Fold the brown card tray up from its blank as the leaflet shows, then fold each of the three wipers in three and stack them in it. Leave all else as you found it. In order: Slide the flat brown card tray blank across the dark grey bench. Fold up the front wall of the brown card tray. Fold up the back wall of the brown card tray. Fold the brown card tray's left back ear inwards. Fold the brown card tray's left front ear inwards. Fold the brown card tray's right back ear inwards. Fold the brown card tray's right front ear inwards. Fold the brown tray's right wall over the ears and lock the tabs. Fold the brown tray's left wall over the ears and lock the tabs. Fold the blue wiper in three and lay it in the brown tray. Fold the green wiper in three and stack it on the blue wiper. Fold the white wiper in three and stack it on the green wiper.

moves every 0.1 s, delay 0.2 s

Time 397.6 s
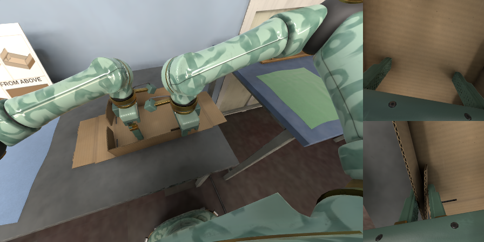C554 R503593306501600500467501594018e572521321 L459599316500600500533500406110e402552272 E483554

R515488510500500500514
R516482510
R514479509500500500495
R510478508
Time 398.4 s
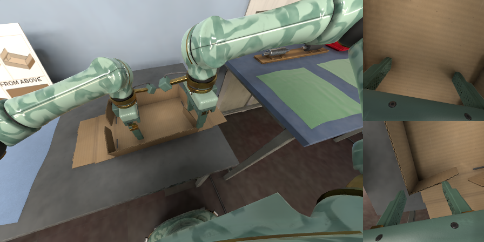C554 R513580313500600500467500594065e584515316 L459599316500600500533500406110e402552272 E483554

hold
hold
hold
hold
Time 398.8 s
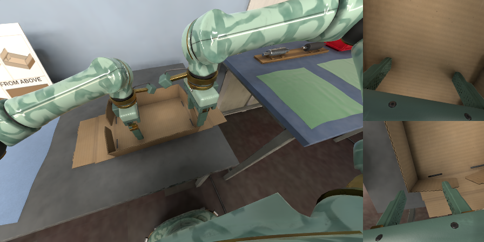C554 R513580313500600500467500594065e584515316 L459599316500600500533500406110e402552272 E483554

R502500503499504500497
R505500506498508501495
R507500508498510502500
R508500508499511502496
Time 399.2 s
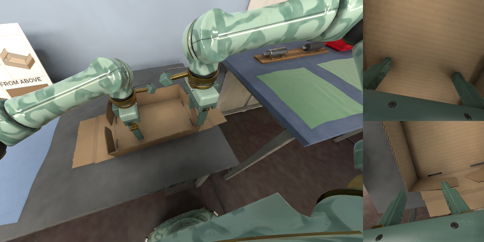C554 R514580314499600499473501596060e586515316 L459599316500600500533500406110e402552272 E483554

R509499509499512501500
R510499510498513502496
R510499511497514502500
R511500511497515502495
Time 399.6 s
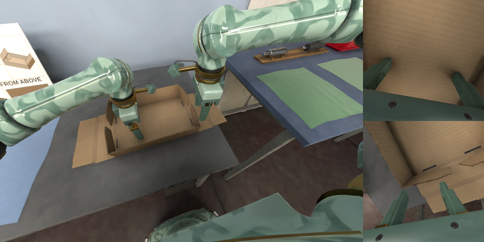C554 R518580318496600497491503600052e592516314 L459599316500600500533500406110e402552272 E483554

R511500512498516502500
R512499513498517502496
R512499513498517502500
R512499513498517502495
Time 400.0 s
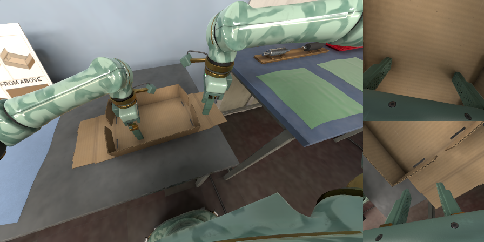C554 R524579323491599494515507599043e598517311 L459599316500600500533500406110e402552272 E483554

R512499514497517503500
R512500514497518503495
R513502514497518502500
R513504514496517502496
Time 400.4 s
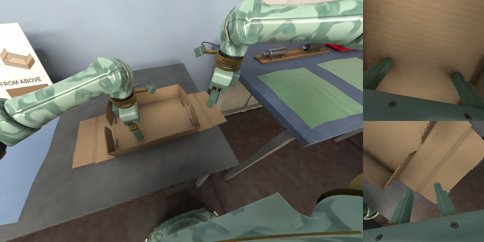C554 R529579329486599493541512590033e604519307 L459599316500600500533500406110e402552272 E483554

R514509514495517502500
R514513514495517502496
R514514514495516502500
R513513514495516502496
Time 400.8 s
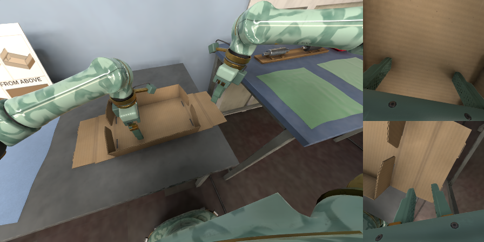C554 R535583335480598491563520575025e608522305 L459599316500600500533500406110e402552272 E483554

R512512514495516502500
R512512513495515502497e506505496
R512512512496514502500e504503497
R511511512496513502497
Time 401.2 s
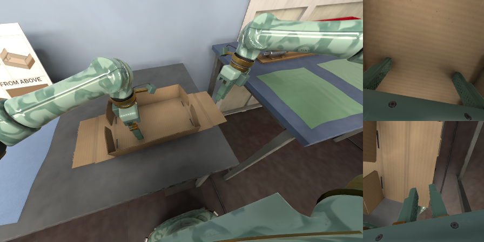C554 R541588341475596488578527556018e611525303 L459599316500600500533500406110e402552272 E483554

R510510511496512502500
R509509510497511502500
R508508509497510501500
R507508508497508501500
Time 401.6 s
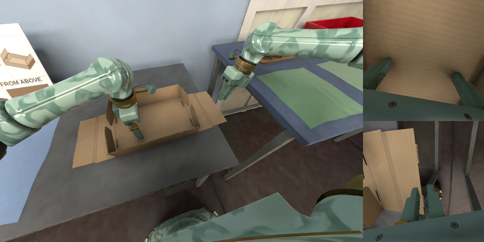C554 R546593346469595488586533539015e613527302 L459599316500600500533500406110e402552272 E483554

R501511504
R496514500500501500497
R494515498500501500497
R494516498
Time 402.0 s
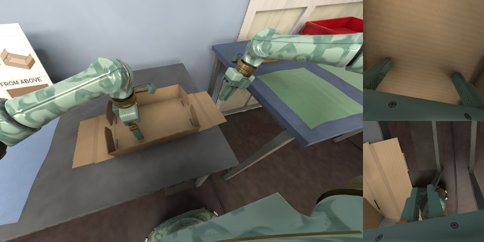C554 R547598347468594488589534531012e612529303 L459599316500600500533500406110e402552272 E483554

R495516498
R495514499
R497509499
R499503500
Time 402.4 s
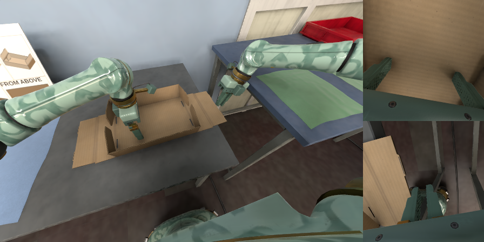C554 R544605346468594488589534531012e611532305 L459599316500600500533500406110e402552272 E483554

hold
hold
R498501500
R496502499
R495503499
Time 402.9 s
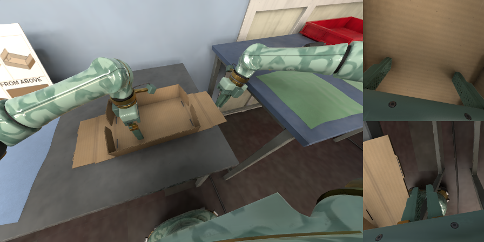C554 R544605346468594488589534531012e611532305 L459599316500600500533500406110e402552272 E483554

R496502499
R497497499
R498490500
R498485500500499501500
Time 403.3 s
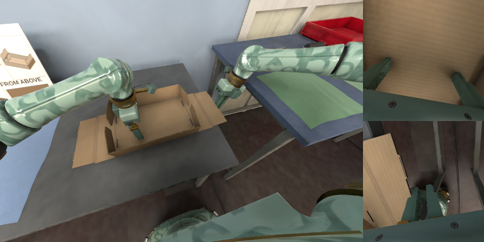C554 R542606345468594488589534531012e610532305 L459599316500600500533500406110e402552272 E483554

R496482499499500502500
R493478498499500503500
R490476497499500504500e500490499
R486474496498500505500
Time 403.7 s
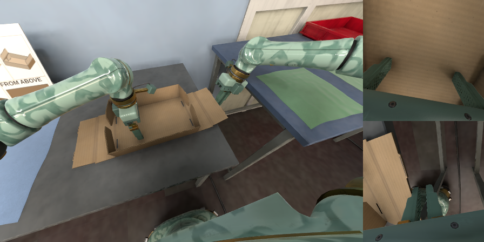C554 R541598345465593488588537531011e611530304 L459599316500600500533500406110e402552272 E483554

R482473495497500506509
R479474493497500507500
R477478492498500507516
R475483492498500507500
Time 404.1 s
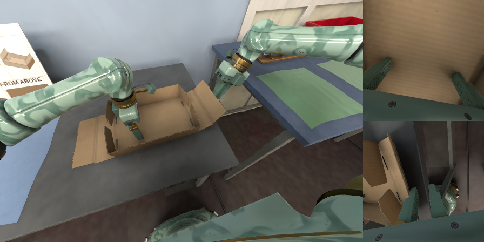C554 R534586343458589484584545529020e610526304 L459599316500600500533500406110e402552272 E483554

R477488492497500506500
R485494496498500504500
R494498499
hold
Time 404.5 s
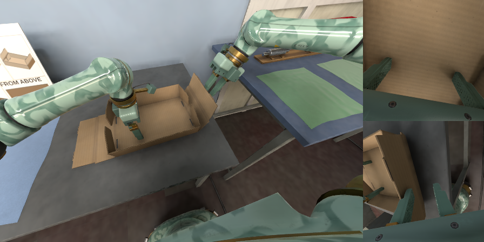C554 R526580340450585482580553528035e609525305 L459599316500600500533500406110e402552272 E483554

hold
hold
R492500497499500503517
R483500494498500505531
R478503493498500504500
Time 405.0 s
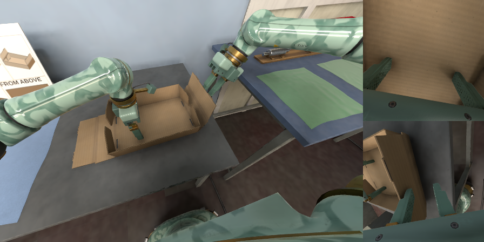C554 R525580340449584482580554528038e609526306 L459599316500600500533500406110e402552272 E483554

R478506493499500503494
R481507493e490499507
R484505495500500500493
R486503496
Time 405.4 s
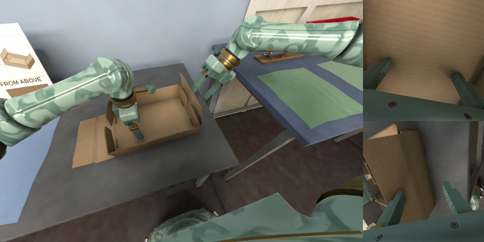C554 R516581336445581480576559526060e605526308 L459599316500600500533500406110e402552272 E483554

R487504495
R488504496500499498500
R490504496501499497497
R491505497502500496500
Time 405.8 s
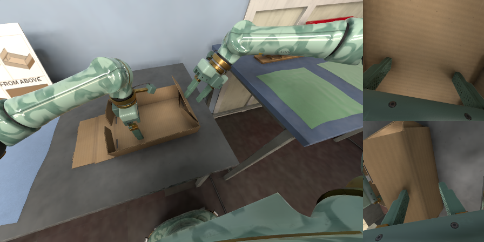C554 R510582334445581481577558526055e601525311 L459599316500600500533500406110e402552272 E483554

R492506497501500495500
R493507497502499494500
R494507498502499493500
R495506498502499493500
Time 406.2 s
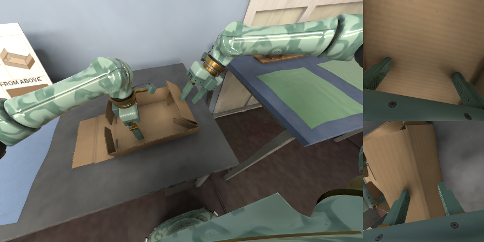C554 R507584333450585482580553527051e597523313 L459599316500600500533500406110e402552272 E483554

R495507498502500493496
R495507498502500492500
R496507498503499491500
R497507498503499491500
